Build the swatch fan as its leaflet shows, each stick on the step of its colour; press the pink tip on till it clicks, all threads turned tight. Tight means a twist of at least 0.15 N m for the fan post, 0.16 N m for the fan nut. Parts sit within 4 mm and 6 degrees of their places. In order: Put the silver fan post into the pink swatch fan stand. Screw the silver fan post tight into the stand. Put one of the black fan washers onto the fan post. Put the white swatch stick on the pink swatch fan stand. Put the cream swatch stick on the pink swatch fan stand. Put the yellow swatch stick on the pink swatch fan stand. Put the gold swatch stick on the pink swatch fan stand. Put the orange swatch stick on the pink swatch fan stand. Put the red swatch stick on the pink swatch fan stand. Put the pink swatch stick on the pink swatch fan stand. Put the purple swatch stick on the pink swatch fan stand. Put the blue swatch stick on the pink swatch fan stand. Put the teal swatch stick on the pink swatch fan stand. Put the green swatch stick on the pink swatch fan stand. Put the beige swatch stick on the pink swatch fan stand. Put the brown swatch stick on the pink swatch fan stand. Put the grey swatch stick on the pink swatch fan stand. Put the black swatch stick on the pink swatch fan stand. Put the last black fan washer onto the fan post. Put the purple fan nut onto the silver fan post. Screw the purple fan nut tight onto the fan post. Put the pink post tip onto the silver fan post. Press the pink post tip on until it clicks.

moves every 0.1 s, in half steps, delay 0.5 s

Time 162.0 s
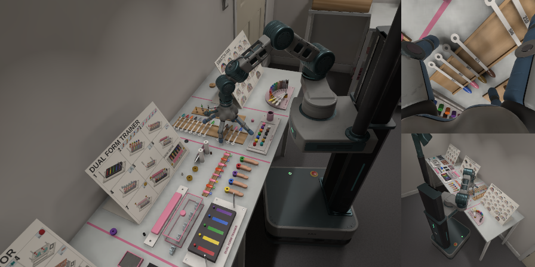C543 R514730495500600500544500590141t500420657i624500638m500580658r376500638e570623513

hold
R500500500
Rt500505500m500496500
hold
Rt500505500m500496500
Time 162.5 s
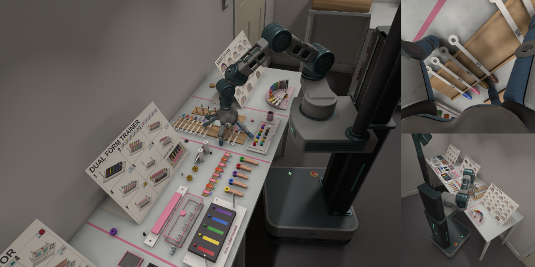C543 R514735495500600500544500590141t500420657i624500638m500580658r376500638e568625512

Rt500503500m500496500
R500498500m500499500
R500488500i499500501m500499500r501500501
R501474498m500498500
R506450499500492500500i498500501
R513430502500480500500t500502500r501500501
R531422512500462500500i499500501
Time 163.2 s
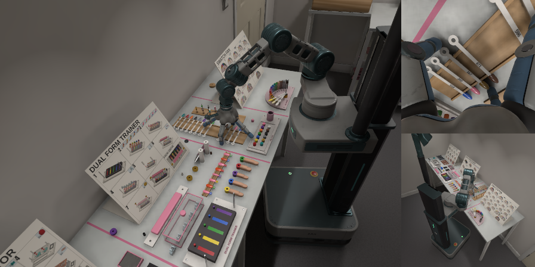C543 R514735495500600500544500590133t500425657i624500638m500577658r376500638e568625512

R546424525501446498500i498500502e566454517
R561436545501436498500
R571450562501432498500
R575464574501430498500
R576474580501430498500
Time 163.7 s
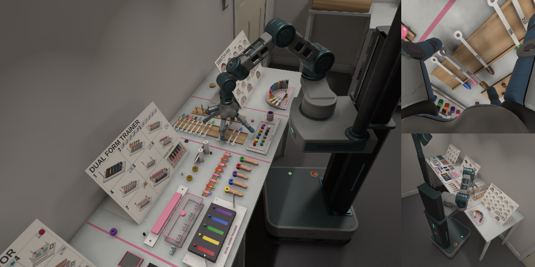C543 R516723495500600500534500594132t500426657i622500640m500576657r377500639e575616514

R575484582501432498500
R576490580501432498500
R577494578501430498500
R578498577501430498500
R579500572501432498500
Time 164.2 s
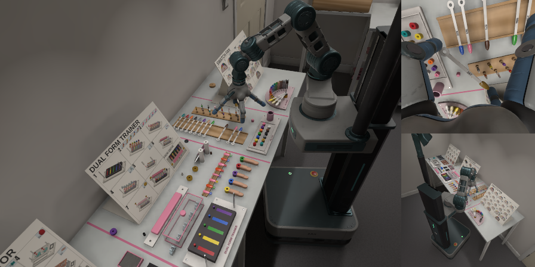C543 R533708510499600500474500596132t500426657i620500641m500577657r378500640e596605522

R578500570501432498500
R581500566501432498500
R580500563501432498500
R575500557501436498500
R568502550501442498500
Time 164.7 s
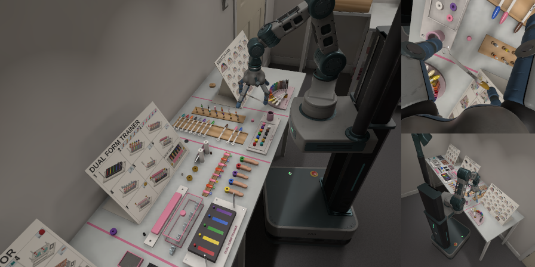C543 R552706529499600500425499566132t500426657i620500641m500577657r378500640e611600526

R559502541501452498500
R551500536501460498500
R539500528501466498500
R531500522501474498500
R521500515501484498500
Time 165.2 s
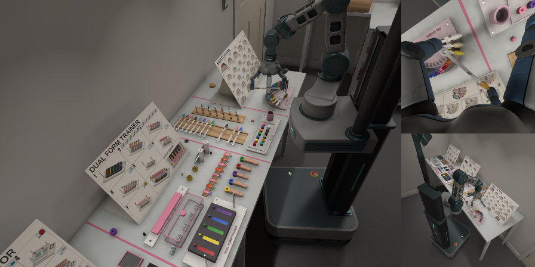C543 R574706548499600500400499504132t500426657i620500641m500577657r378500640e629597527

R513500509501490498500
hold
hold
hold
R500506500500498500500e491490506
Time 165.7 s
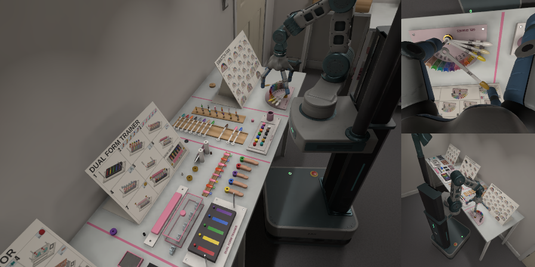C543 R586706556500600500404500472132t500426657i620500641m500577657r378500640e633596525

R501514498500496500500
R503522500500496500500
R502526501
R500524500502498501500
R500520500
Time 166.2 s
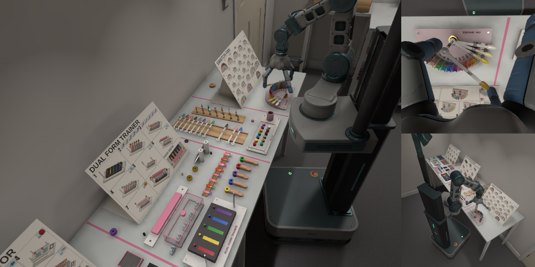C543 R587706557500600500405500469132t500426657i620500641m500577657r378500640e634596525

R500516500
R500512500
R500510500
R500506500
hold
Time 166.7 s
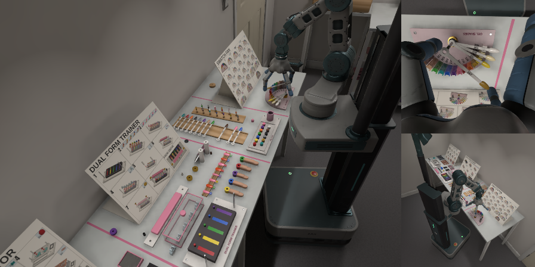C543 R587713557500600500406500466132t500426657i620500641m500577657r378500640e629596529

hold
R498506499
R500514500
R500526500
R500534500e478514514
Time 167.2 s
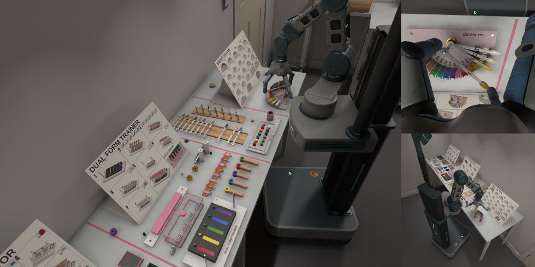C543 R587715557500600500406500466132t500426657i620500641m500577657r378500640e627596530

R500536500e478516514
R500530500e483514510
R500524500e488512506
R500520500e487512508
R500514500e491508506
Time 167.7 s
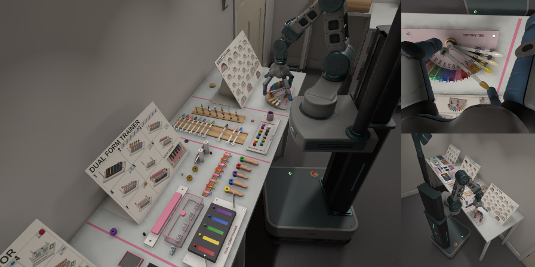C543 R587719557500600500406500466132t500426657i620500641m500577657r378500640e625597531

R500508500
hold
hold
hold
Rt500501500m500499500
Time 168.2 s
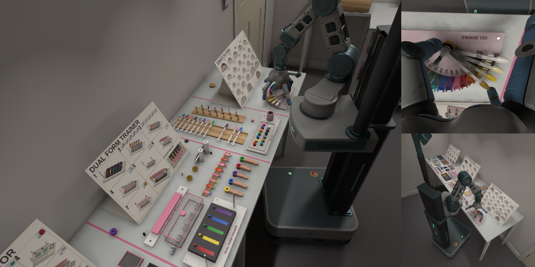C543 R587727557500600500406500466132t500426657i620500641m500577657r378500640e620601534

Rt500499500m500499500
Rt500498500m500502500
Rt500495500m500504500
Rm500505500
Rt500495500i501500499m500502500r499500499
Rt500498500i502500498
Ri503500497
Rr499500499
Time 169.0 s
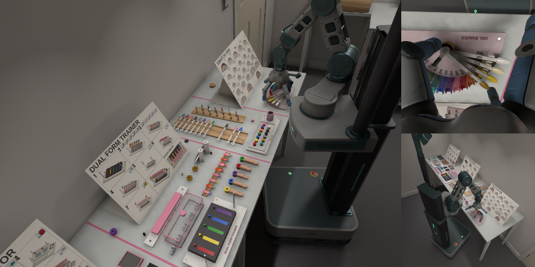C543 R587727557500600501406500466134t500425657i620500641m500578657r378500640e620601534

Ri502500498r499500499
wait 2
R500488500
R500472500
R500448500
R498432499
R494432498498502499500
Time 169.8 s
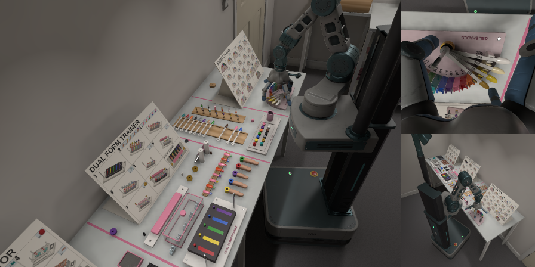C543 R587727557500600501406500466142t500420657i623500638m500580657r376500639e620601534

R486440495498506499500
R462454488500514500500
R437466478500522500500
R415474467498530499500
R404478459498534499500
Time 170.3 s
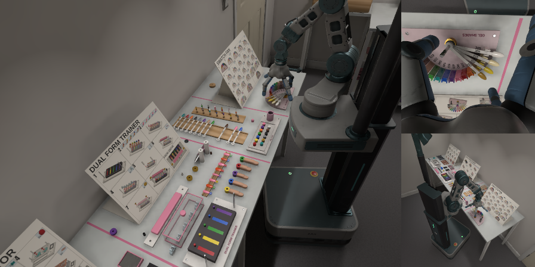C543 R587717557500600501406500466142t500420657i624500638m500580657r376500638e627598530

R400484452498536499500
R400488447498538499500e435514506
R401490446497536500500e433518502
R404492445496536499500
R401494445497534498500
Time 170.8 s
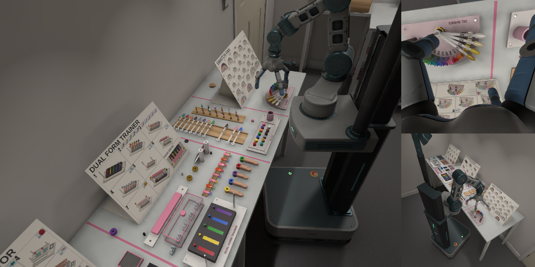C543 R572705551500600500401500485142t500420657i624500638m500580657r376500638e623596528

R399496446497534498500
R400498447498532499500
R400500452498532499500
R397504455498530499500
R395506458498530499500e410540493
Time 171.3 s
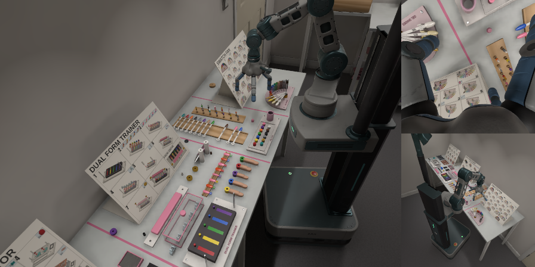C543 R549702538502600498401502516142t500420657i624500638m500580657r376500638e608599529

R394508463498528499500
R394510467498526499500
R391516470498524499500
R392522476498524499500
R393526481498522499500
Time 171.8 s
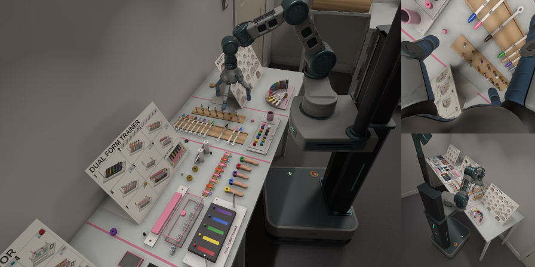C543 R521701524504600496411505544142t500420657i624500638m500580657r376500638e584606528

R394530484500520500500e402558487
R396538488502516501500e408564485
R401546494502514501500
R413550498500512503500
R427550500500510503500
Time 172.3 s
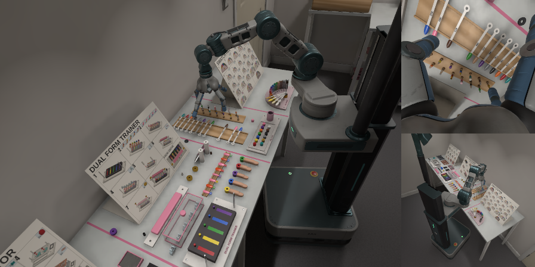C543 R490706515506600494426509566142t500420657i624500638m500580657r376500638e552620525

R447546502
R466542503500504503500
R482532505
R492518504
R497510500
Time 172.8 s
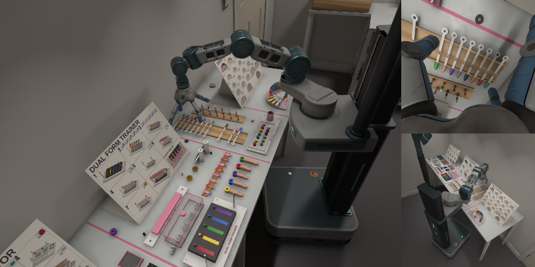C543 R466716512506600493435509575142t500420657i624500638m500580657r376500638e532634521

hold
hold
hold
R500504500
R500508500
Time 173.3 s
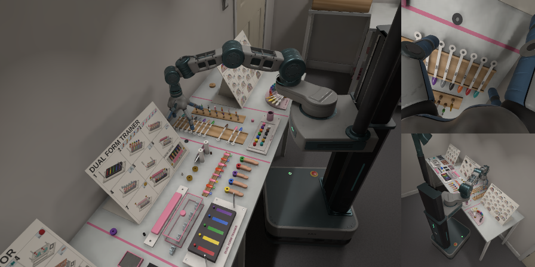C543 R458725512505600493438509578142t500420657i624500638m500580657r376500638e524642519

R502516501
R503520502
R503520502
R502516501
R500512500
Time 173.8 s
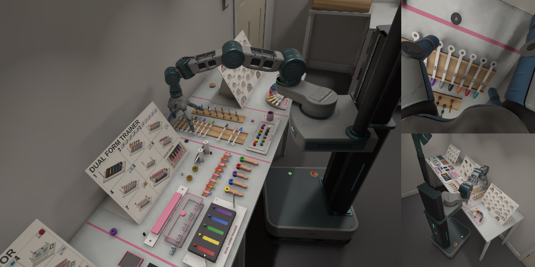C543 R458726512505600493438508578142t500420657i624500638m500580657r376500638e524643519

R500508500e499512502
R503504500
R507502497
R511498495500500500500
R516498491
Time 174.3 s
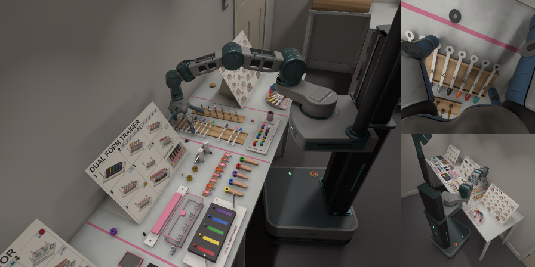C543 R458731513505600493438508578142t500420657i624500638m500580657r376500638e524644519

R519500491
R521500491
R522500489
R522500489
R520500489
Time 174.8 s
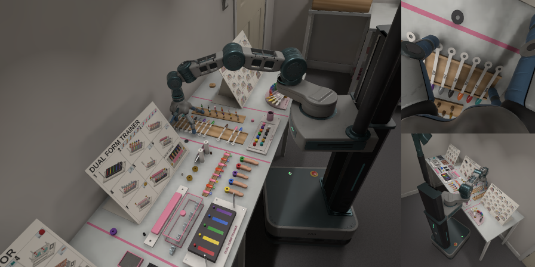C543 R460732512505600493438508578142t500420657i624500638m500580657r376500638e525645520

R521500488
R521500491
R519498491
R515500493
R511500495
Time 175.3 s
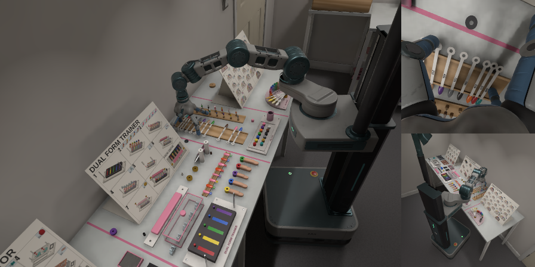C543 R465732509505600493438508578142t500420657i624500638m500580657r376500638e529641519

R504500498
hold
hold
hold
hold
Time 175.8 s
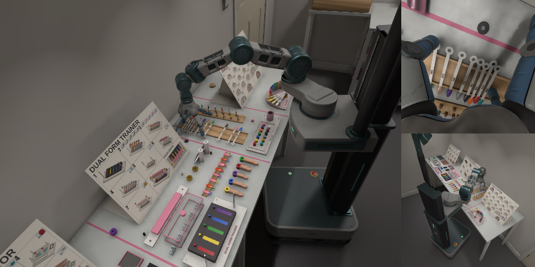C543 R470732507505600493438508578142t500420657i624500638m500581657r376500638e533638519

R503500507
R506500512
hold
R507498500
R509500494
R512500494
R513500495
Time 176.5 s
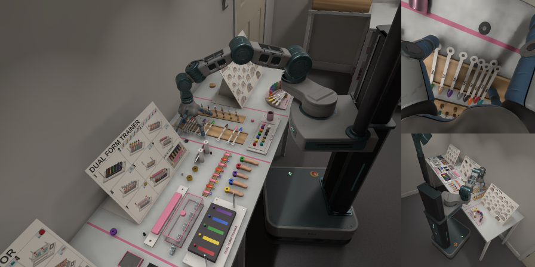C543 R471732507505600493438508578142t500420657i624500638m500581657r376500638e533638519

R516500491e513500499
R516500491
R515500493
R511500495
R508500496
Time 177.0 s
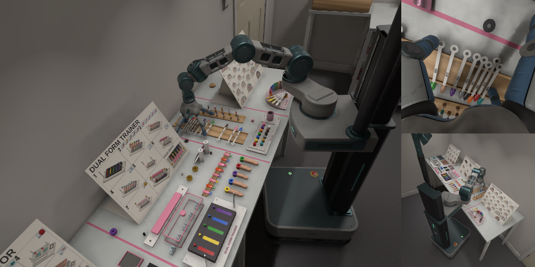C543 R473732507505600493438508578142t500420657i624500638m500581657r376500638e535636519

hold
hold
hold
R500494500
R503488500
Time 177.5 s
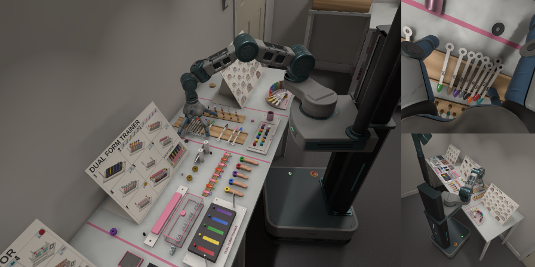C543 R477732506505600493438508578142t500420657i624500638m500581657r376500638e538636519

R512484494
R522484486
R527488482
R527496482
R522504486
R517508490
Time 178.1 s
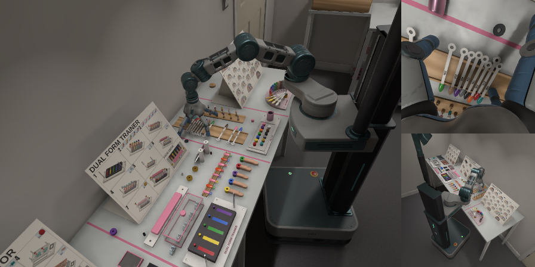C543 R477730505505600493438508578142t500420657i624500638m500581657r376500638e538635519

R509510494
R504508498
hold
hold
hold
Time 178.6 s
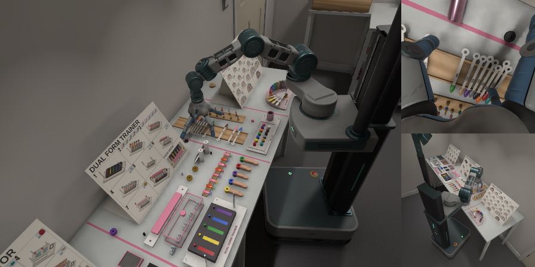C543 R484729501505600493438508578142t500420657i624500638m500581657r376500638e543631518

hold
R500502500
R500504500
R500506500
hold
R501506498
hold
